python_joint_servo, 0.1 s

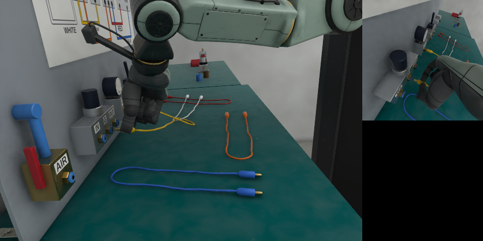R joints 25 6 93 -30 -92 117, 468 -303 75, 37 -11 -92, -71 -68 -20, 0, tips 23 45 127, 27 69 130, 8 54 76, -13 52 67. Torso joints 779. Base. Camera 721 157 280, -62 -71 -34, -73 68 -8
arm.servo_j([0.443, 0.097, 1.621, -0.531, -1.604, 2.033])
arm.gripper.move(0.000)
arm.move_thumb(0.023, 0.045, 0.127)
arm.move_index(0.027, 0.069, 0.130)
arm.move_middle(0.008, 0.054, 0.076)
arm.move_ring(-0.013, 0.052, 0.067)
torso.move(0.779)
base.move(0.000, 0.000, 0.000)

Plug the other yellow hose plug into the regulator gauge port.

arm.servo_j([0.448, 0.112, 1.596, -0.531, -1.594, 2.034])
arm.move_thumb(0.026, 0.059, 0.119)
arm.move_index(0.028, 0.053, 0.119)
